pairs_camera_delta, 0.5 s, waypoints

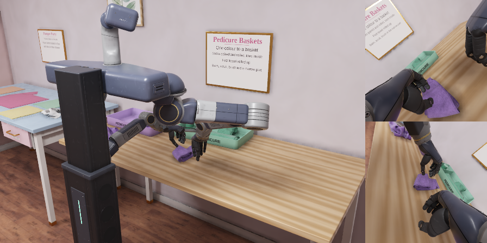R 66 164 1570, 2 95 32, -16 -32 94, 28, tips 15 25 125, 21 68 125, 4 69 125, -13 69 121, -28 71 109. L -17 112 1730, 28 85 44, -77 47 -42, 22, tips 15 -29 124, 21 -65 125, 4 -66 125, -12 -66 122, -27 -68 109. Base. Camera 751, -2 -95 -32

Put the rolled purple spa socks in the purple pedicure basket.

R: position x=+0 y=+0 z=+0 grip=+1 thumb thumb_x=+0 thumb_y=+0 thumb_z=+0 index index_x=+0 index_y=+0 index_z=+0 middle middle_x=+0 middle_y=+0 middle_z=+0 little little_x=+0 little_y=+0 little_z=+0 | L: position x=-2 y=+3 z=-2 rotation rx=+0.6 ry=+0.8 rz=-1.0 grip=+1 thumb thumb_x=+0 thumb_y=+0 thumb_z=+0 index index_x=+0 index_y=+0 index_z=+1 middle middle_x=+0 middle_y=+0 middle_z=+0 ring ring_x=+0 ring_y=-1 ring_z=+0 little little_x=+0 little_y=-1 little_z=+0 | base forward=+0 left=+0 turn_left=+0.0
